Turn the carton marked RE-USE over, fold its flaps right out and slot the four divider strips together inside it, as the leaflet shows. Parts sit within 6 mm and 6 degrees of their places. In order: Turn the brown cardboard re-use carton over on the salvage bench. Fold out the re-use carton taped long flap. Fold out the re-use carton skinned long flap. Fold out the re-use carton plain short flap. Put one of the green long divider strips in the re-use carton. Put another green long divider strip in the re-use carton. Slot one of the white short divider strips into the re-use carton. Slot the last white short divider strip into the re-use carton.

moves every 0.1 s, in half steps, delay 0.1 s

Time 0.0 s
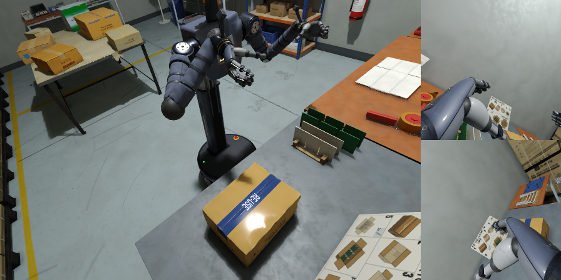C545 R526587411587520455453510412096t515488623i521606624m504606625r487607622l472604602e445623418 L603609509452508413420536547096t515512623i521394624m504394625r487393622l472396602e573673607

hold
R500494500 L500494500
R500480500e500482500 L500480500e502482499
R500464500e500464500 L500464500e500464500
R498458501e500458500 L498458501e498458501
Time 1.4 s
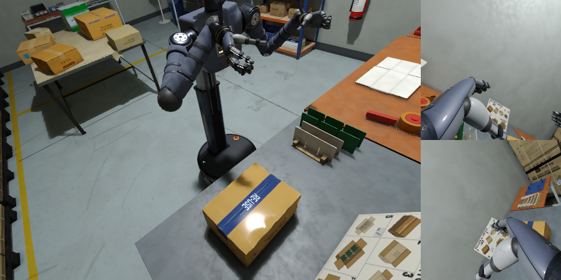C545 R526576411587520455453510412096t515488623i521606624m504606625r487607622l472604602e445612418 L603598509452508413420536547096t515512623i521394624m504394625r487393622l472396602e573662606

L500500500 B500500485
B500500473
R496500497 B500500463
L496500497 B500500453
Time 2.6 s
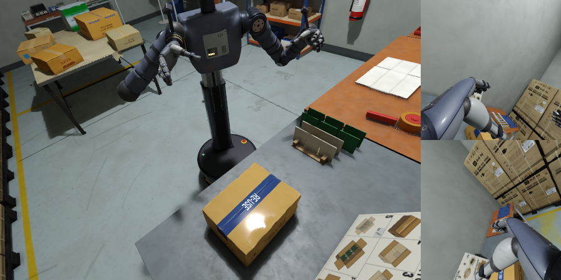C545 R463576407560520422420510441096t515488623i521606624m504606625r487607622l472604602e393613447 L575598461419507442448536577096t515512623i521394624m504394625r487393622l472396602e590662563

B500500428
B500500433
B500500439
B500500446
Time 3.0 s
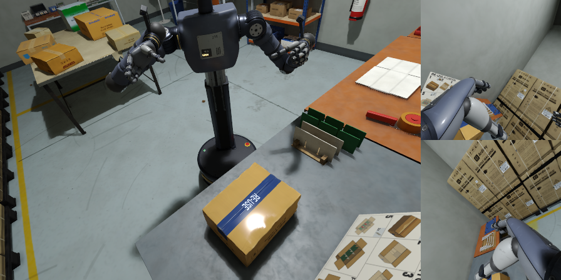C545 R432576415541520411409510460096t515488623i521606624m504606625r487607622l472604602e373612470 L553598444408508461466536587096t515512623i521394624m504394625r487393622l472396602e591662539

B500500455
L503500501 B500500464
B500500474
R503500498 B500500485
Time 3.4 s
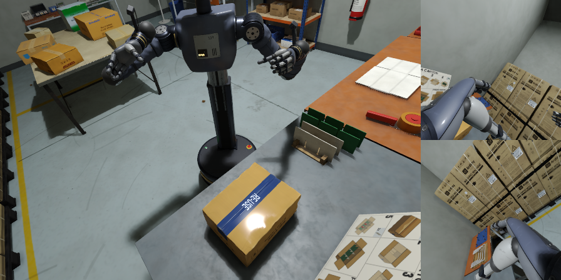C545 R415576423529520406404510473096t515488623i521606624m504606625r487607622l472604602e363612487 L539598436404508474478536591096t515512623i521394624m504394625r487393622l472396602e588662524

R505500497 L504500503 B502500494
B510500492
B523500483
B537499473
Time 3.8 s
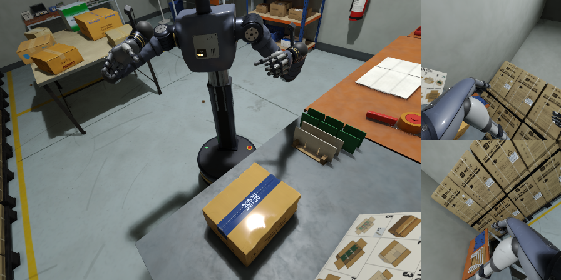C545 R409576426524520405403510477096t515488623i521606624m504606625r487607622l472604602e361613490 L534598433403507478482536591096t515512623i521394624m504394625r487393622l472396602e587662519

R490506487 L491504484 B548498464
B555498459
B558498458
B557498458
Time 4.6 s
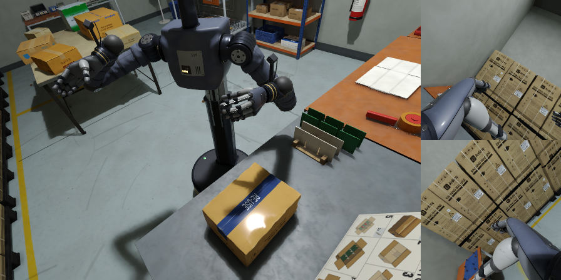C545 R372576402503520402401510499096t515488623i521606624m504606625r487607622l472604602e340612477 L495598381400508500503536593096t515512623i521394624m504394625r487393622l472396602e567662455

R509494511 L509496511 B505500500
B502500512
B503500523
R501502493 B505500534
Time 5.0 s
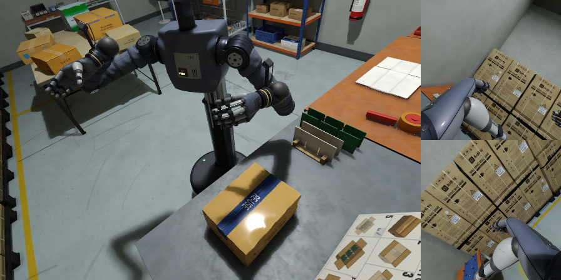C545 R370576401502520402400510500096t515488623i521606624m504606625r487607622l472604602e338613474 L493598378400507501504536593096t515512623i521394624m504394625r487393622l472396602e565662450

L498504492 B507500545
L501502497 B508500554
R505498502 B509500562
B511500568
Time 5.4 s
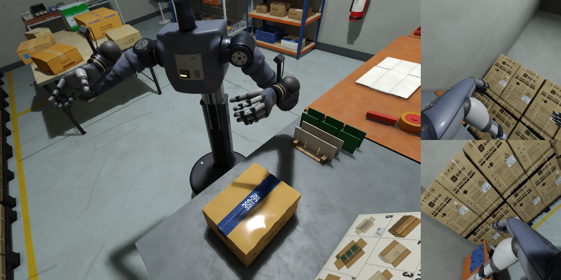C545 R383576384515520403401510487096t515488623i521606624m504606625r487607622l472604602e342613454 L507598379401508488492536593096t515512623i521394624m504394625r487393622l472396602e570662460

B512500572
R500502496 L501502497 B512501576
B512501578
B512501576
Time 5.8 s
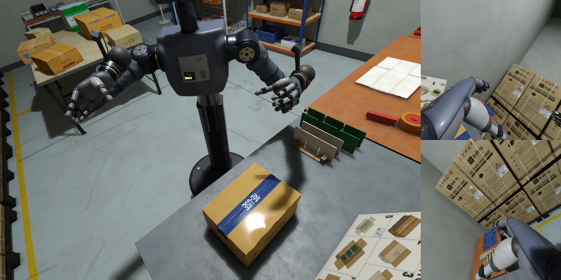C545 R410576363535520409406510466096t515488623i521606624m504606625r487607622l472604602e354613422 L532598385406508467472536589096t515512623i521394624m504394625r487393622l472396602e575662478

L502498503 B511501572
B511501568
B510500562
B509500554
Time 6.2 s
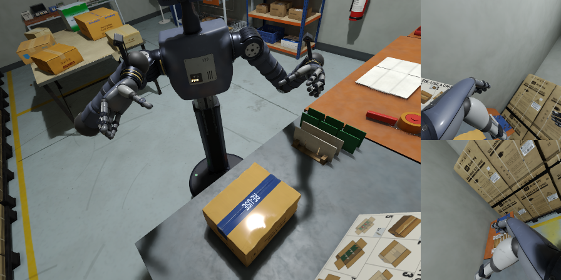C545 R437576350553520417415510448096t515488623i521606624m504606625r487607622l472604602e373613393 L553598396414507449454536581096t515512623i521394624m504394625r487393622l472396602e576662497

L497500499 B507500545
R497498502 B505500535
L498498501 B504500523
B502500511
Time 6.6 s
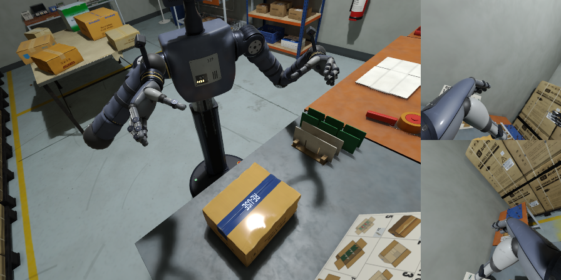C545 R462576342566520427425510435096t515488623i521606624m504606625r487607622l472604602e389613377 L568598407424508435441536573096t515512623i521394624m504394625r487393622l472396602e574662509

R496500500 L496500497
hold
hold
R500500500
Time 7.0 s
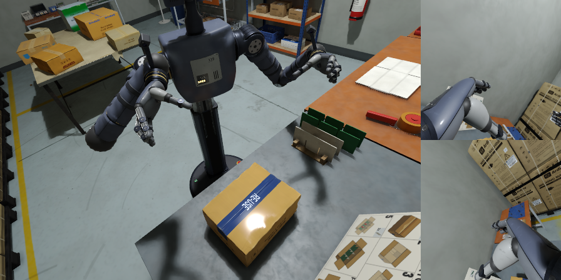C545 R464576342567520429426510433096t515488623i521606624m504606625r487607622l472604602e391613375 L570598408426508434440536571096t515512623i521394624m504394625r487393622l472396602e574662511

hold
hold
hold
hold
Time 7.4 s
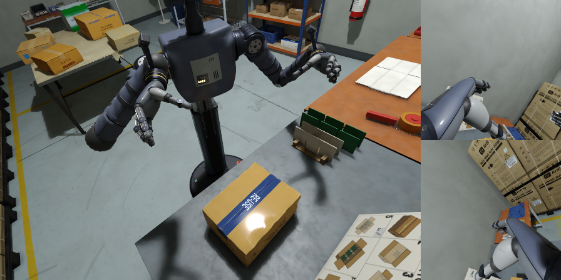C545 R464576342567520429426510433096t515488623i521606624m504606625r487607622l472604602e390613375 L570598408426507434440536571096t515512623i521394624m504394625r487393622l472396602e574662510

Lt507496501i500497499m500499500
Lt537473501i501491496m500491499r500496499
Lt558443487i503475486m500478495r499487495l497496497
Lt551418467i505469479m500461482r497472485l494491493
Lt512411453i505470475m500464479r495469480l490484486
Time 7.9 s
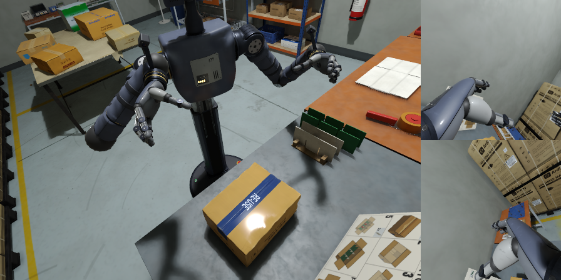C545 R464576342567520429426510433096t515488623i521606624m504606625r487607622l472604602e390613375 L570598408426507434440536571089t550490624i522386621m504384624r487388620l471395602e574662510

Lt487436462m501480487l491484485
Li501494493m501491492r498488489l493487486
Li500497496m500496496l497494493
Lt492496499l498496495
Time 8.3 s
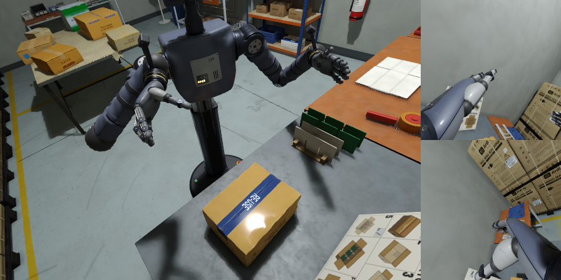C545 R464576342567520429426510433096t515488623i521606624m504606625r487607622l472604602e390613375 L569598408426508434440536571034t567404578i526359600m504350606r483359601l463382591e574662510

Rt507504501i500503499m500501500 Ll499498497
Rt537527501i501509496m500509499r500504499 Lt496498500
Rt558557487i503525486m500522495r499513495l497504497 Lt499499499l499498497
Rt552582467i505531479m500539482r496528485l494509493
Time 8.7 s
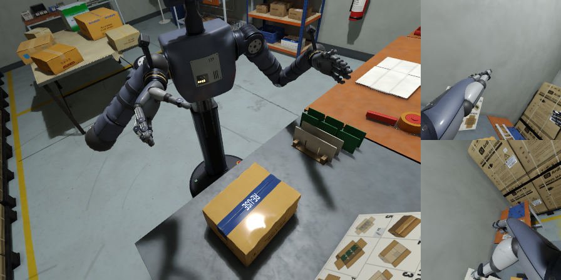C545 R464576342567520429426510433096t526494625i521608623m504609625r487607621l472604602e390613375 L570598408426508434440536571029t556397576i526359601m504347602r483355598l461379588e574662510

Rt512589453i505530475m500536479r495531480l490516486
Rt487564463l491516485
Ri501506493m501510491r498512489l493513486
Rt486511494i500503496l497506493
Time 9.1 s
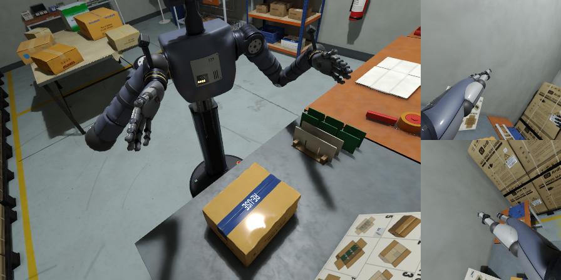C545 R464576342567520429426510433039t571591581i526640601m504650605r483640603l464616593e390613375 L570598408426508434440536571028t555396575i526359601m504347602r483355598l460379588e574662510

Rt492505498l498504495
R505512493508498507500r500501499l499502497 L496510493507504508500
R513532482523494517500 L490524478516510521500
R524560468541490528500l499502497 L483544461528514534500
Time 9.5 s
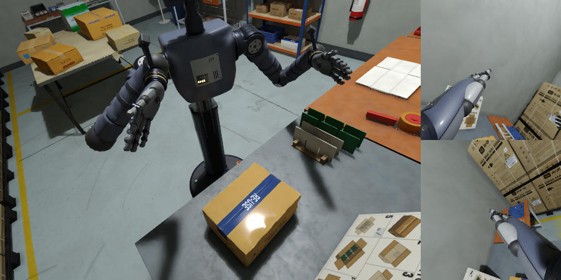C545 R464577341567523430426510433029t557603575i526641601m505654602r482645598l461622587e391613375 L569599408425507435440533573028t555396575i526359601m504347602r483355598l460379588e574662510

R533584456555484538500e509470491 L474560446541520548500
R534598454564478540500e494444494 L468570438550520552500
R528602457566476536500e499444494 L463572438555518549500
R526602460567476529500e511452491 L461572442558516546500
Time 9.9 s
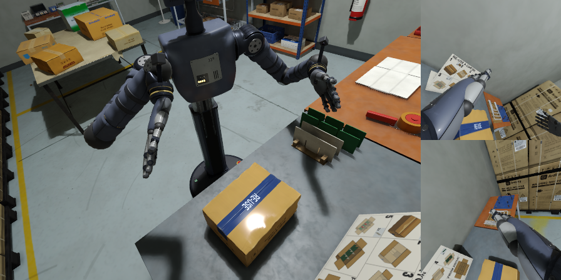C545 R471596334563563455431519430028t556604575i526641601m505654602r482645598l460621588e393607373 L563611397415497447447490584028t555396575i526359601m504347602r483355598l460379588e580658508

R526600465565476521500e525474488 L461572442562514541500
R525600467562478516500e542504485 L461572442565508535500
R524602468560478510500e551520485 L460572445567504529500
R521600472557480503500 L459570447568500524500
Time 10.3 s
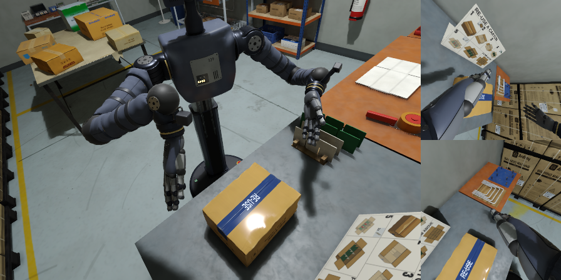C545 R476619328554584504438542433028t556604575i526641601m505654602r482645598l460621588e398602370 L554627385412492453467438572028t555396575i526359601m504347602r483355598l460379588e589653497

R519596473551486497500 L457568448569494516500
R518592474546490492500 L457566453569488509500
R516590475543494487500 L459566456570484502500
R516586475536498482500 L464564456566478495500
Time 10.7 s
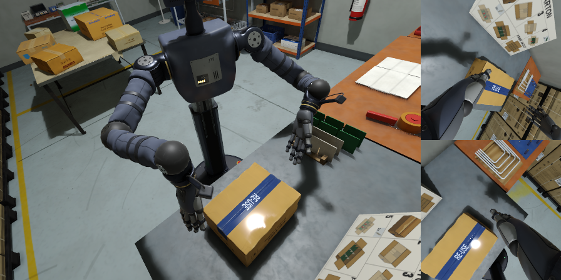C545 R481641323552573544447568449028t556604575i526641601m505654602r482645598l460621588e411608368 L545643373414506449477407529028t555396575i526359601m504347602r483355598l460379588e591651478

R512584473529502479500 L464564456564472487500
R510572476523506480500 L469554465555472483500
R506552483514506483500 L478538473540476485500
R503530489506504490500 L488522486522484490500
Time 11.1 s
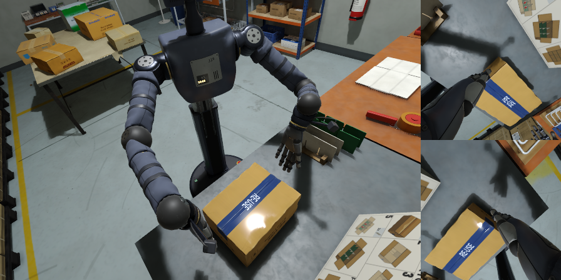C545 R485658318562551560459586468028t556604575i526641601m505654602r482645598l460621588e425614368 L538658363427538444469407478028t555396575i526359601m504347602r483355598l460379588e586648455

L496508497509494495500
R501498502498502501500
hold
hold
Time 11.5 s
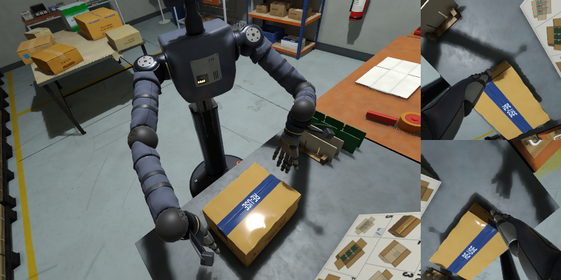C545 R485661317565547560463588471028t556604575i526641601m505654602r482645598l460621588e428615368 L536662362433547443467412466028t555396575i526359601m504347602r483355598l460379588e584647450

R499504498 L499502498
R504518503 L496516497
R508534509 L494534497
R511556515 L493556495
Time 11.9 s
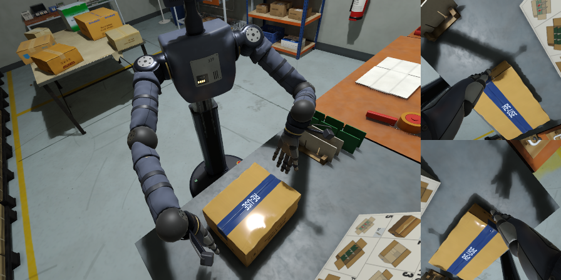C545 R485662317565547559463588471028t556604575i526641601m505654602r482645598l460621588e428616369 L536662361433547443467412467028t555396575i526359601m504347602r483355598l460379588e583647450

R514574517500502500500 L489574492
R517580518 L483578491498502501500
R517574518 L484572488
R517560518 L484560488
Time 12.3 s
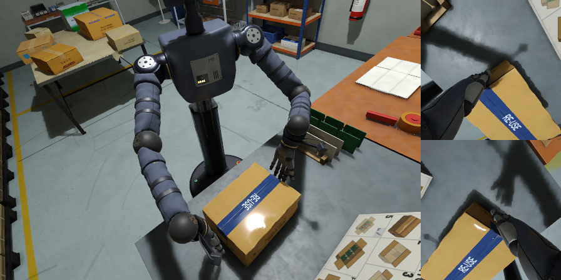C545 R489678321566547559463588472028t556604575i526641601m505654602r482645598l460621588e429624371 L533678360432546443467411467028t555396575i526359601m504347602r483355598l460379588e580652452

R519542517 L483542486
R516524516e497510504 L483524486
R514512513 L484512488
R507504508 L489504492
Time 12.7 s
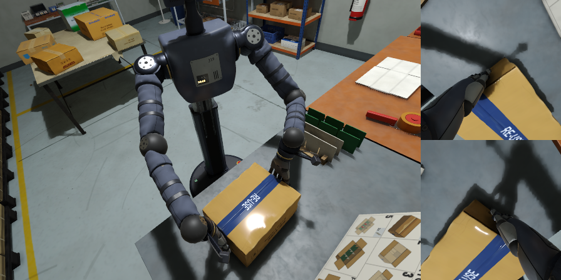C545 R493688324566547559463588472028t556604575i526641601m505654602r482645598l460621588e431628373 L530688357432546443467411468028t555396575i526359600m504347602r483355598l460379588e575656451

R506502506 L494500494i501498497
Ri501502497 L495500496500500500500i501498497l500498497
R504500503i501502497 Li501498497l500498498
Rt500500499i501502496 Li501498496
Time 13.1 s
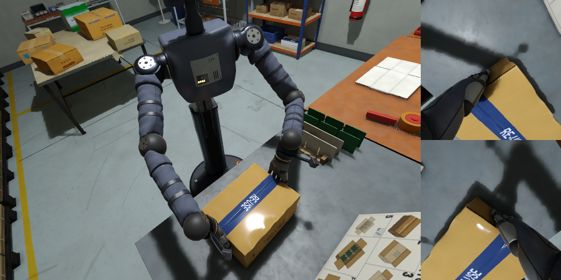C545 R494689325566547559462588471029t556604575i526642599m505654602r482645598l460621587e431629373 L529689356432547444466412467029t555396575i526358599m504347602r483355598l460379587e574655450

Ri501502496 Li501498496l500498497
R502498503499500498500t500500499i501502496 L497496499i501498496l500498497
R502488508495500496500t499501500i501502496l500502498 L496486500494502497500i501499496
R501476513491502491500i500502495 L494474506489502492500i501498495l499498498
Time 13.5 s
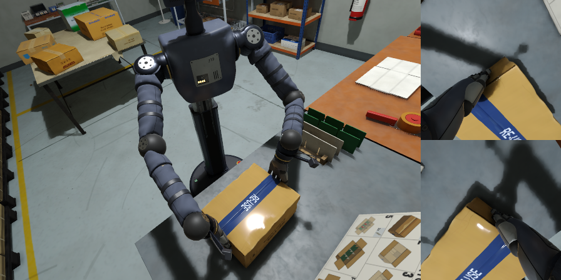C545 R494689326566548558462588471029t555604574i527643598m505654602r482645598l460621587e429629373 L529689355432547443466412467029t555396574i527357598m504347602r483355598l460378586e574656450

R497464523484504484500l500503496 L491464512482504485500
R493458532477504479500t501499500 L491456517475506480500i500500501l499500500
R493458536473504476500i500500501 L490458519472508479500i499500502l500501500
R494462535473504476500i500500502 L491464521472508479500i499501503r499500500
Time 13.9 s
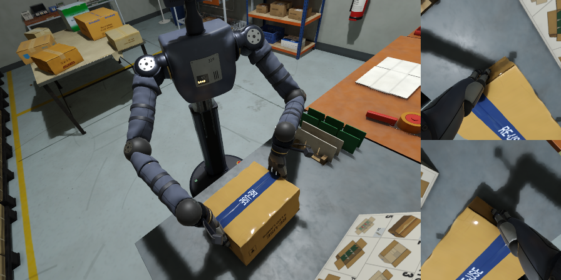C545 R493682329572547550470587461029t554605574i527644594m505654602r482645598l460623585e412633376 L528682358436547439456413479030t555396574i527355594m504346602r483355597l460376585e577655453

R497470536474504478500t501499501i500499503r500501499l499501498 L493468520472506479500
R499474535472506479500t503499501m499499500 L492472518472506479500i500501501
R497478536472506479500r500499500 L490478519470508480500
R497482536472504479500t500500501m499499501r500499501l500501499 L492480518470508480500t501501501l500499498
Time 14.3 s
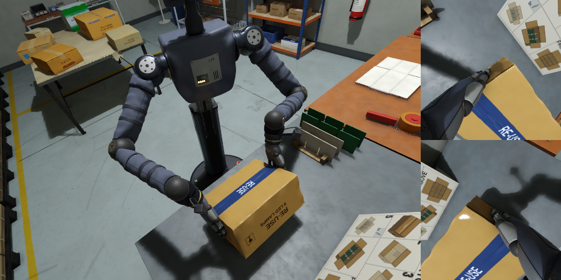C545 R491675335582544537481581444030t555604574i527644596m505654601r482646596l460623586e393637384 L528675362441544432441419499029t555396574i527356597m504346602r482355597l460378587e580656460

R499488535472504479500t500500501 L492486518470508480500l500499497
R502494536472504479500t501499501m500500501l500502497 L493490520470508483500r501500500
R501498534470504480500i500500499 L493494520470506483500l500499497
R501500534470504480500t501499501 L495498519470506483500t502501501l500499497
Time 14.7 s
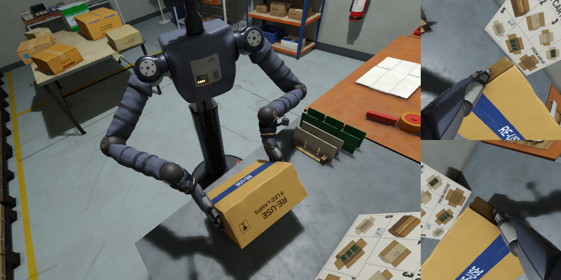C545 R490672342590537524490569429030t556604574i527644596m504654602r482645597l460623585e381640393 L527672366443537427430431519029t555396574i527356597m504346602r482355597l460378586e582658469

R501504534470504480500t502499501i500499500l500501498 L494502517470508483500l500499497
R503510535470504480500t501499501m501500500l500501498 L494506517469508481500l500499496
R504514532469504481500i500499501r500500499l500500499 L495512516469508481500l500498495
R504516532469504481500t499499501i500499502 L496516518470506483500t502502502r500499499l499498496
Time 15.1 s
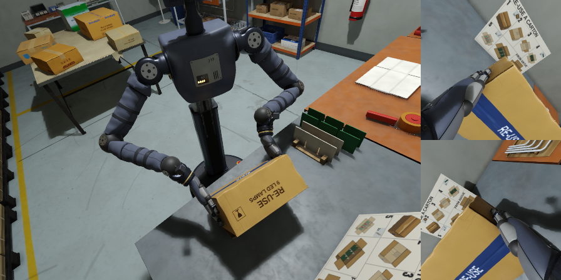C545 R489673348595528513496552415030t556604574i527644596m504654601r482645597l461622586e374645403 L528673370444528422423448537029t556396574i527356596m504346602r483355597l460377585e582660479

R506520531470506483500t502498501r500499500l499501498 L496520518470506483500r500501500l500500501
R506524531470506483500t501498501l499501497 L497524515470508483500l500500501
R506530531470506483500t501499502m500499501r500500501l499501497 L496528514468508484500l500502503
R508536530468506484500t502499502l499501497 L498530513468506484500l500501502
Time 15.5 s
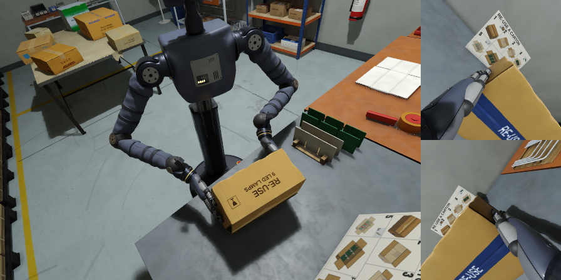C545 R488677353598517503497532405030t554604574i527644596m505654601r482645597l461622587e375657419 L528677374443517419419469550029t556396574i527356596m504346602r483355597l460376583e579663491

R507540528468504484500l499501497 L497532511466508485500
R507544526469504485500t503498501l500501496 L490550519472514479500
R506540519478504489500m499499501l500499500 L497548515482506485500t501501501r499499500
R506530515487502493500t504497502l500502497 L497532506489498497500i500501501
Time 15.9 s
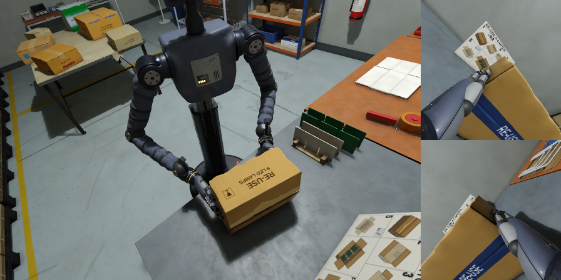C545 R489684358600505496495509401029t554605574i527644596m505654601r482645597l460623586e384668437 L529684377439504421421493560030t556396574i527356596m504346601r483355596l460376584e549674508

R507518505i499499502l500501500 L496520500m501501501r500501501l500500499
R508512502r500500499 L496510497
R511508503499498503500t501499502 Lt499501502l500501500
R509506504t501499502i499497503r500499500
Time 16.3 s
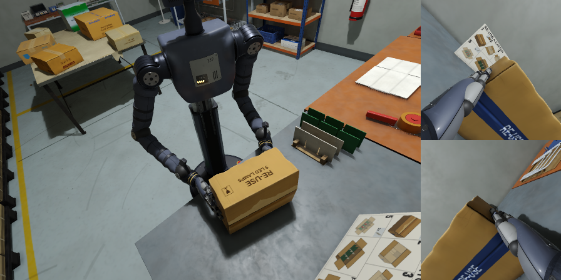C545 R488687359600501494494503400031t558603574i527644597m504654601r483646597l460624584e388671441 L529687378440501420420497560030t558397574i527357596m504346602r482355597l460377585e518676507

Rt499499502i499496504 Lt497500502l500500501
R505506502m500499502r500500501l500500499 L495502498e515500503
R500506500t497500502i500500499 L501502502e525500509
R496504497t498500502i500499500m500499501l500499500 L507500505502502499500t497500503e538500511
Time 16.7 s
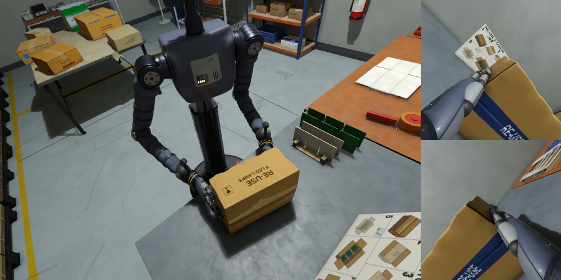C545 R489688360600501495495503400031t559602574i526643598m504654602r483645597l460623585e387670441 L530688378440501420420497560030t557397574i527357597m505347602r482355597l460377585e520676507

R491504491509500504500t499500501i500500499m500501498l500500501 L515496506508502502500t497500502l500500499e596498520
R488500486517500509500t497501501m500501499 L520492503513502507500e668486518
R494498485520498512500t498501499i500501500m500503496 L517492497519500510500t501500499l500500499e709464493
R502496487523498512500t499501498l500500499 L511496496525500511500t501499498e692450466
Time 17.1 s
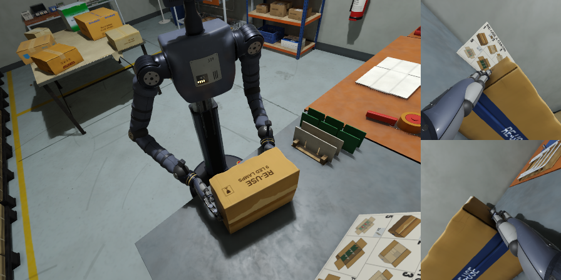C545 R487688358600503495495507400029t557602576i526642597m504651605r483645597l460623585e384668438 L532687379439504421421493561030t555397576i527357597m505347602r482355597l460377585e541675510

R503496489526500513500t501501499m500502497l500500499 L508502493527500512500e642448455
R501496490526500513500m500502498 L505500493526500510500
R500494488526500513500m500503497l500499501 L504496491526500510500t501500499
R506492485534500515500t500500499l500499501 L507492487536502514500
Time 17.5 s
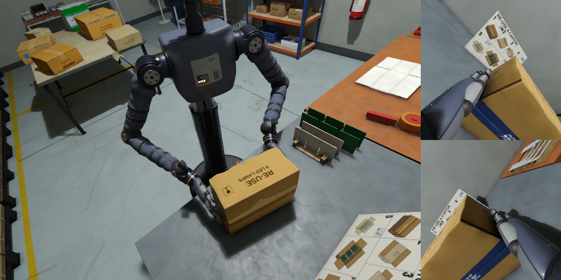C545 R487688356599513497494525403029t556603575i526643597m504652604r483645597l460621587e379663430 L534687378439512422422475557029t556396575i527357597m505347602r482355597l460377585e574665502

R510492481544500521500t499501500m500502497l500502497 L510490481546502520500
R511492478551500526500m500501499 L513492479552502524500t499500500
R508492477555500529500m500499500 L511492478556500526500
R508492477557498528500 L510490476559500527500e544440416
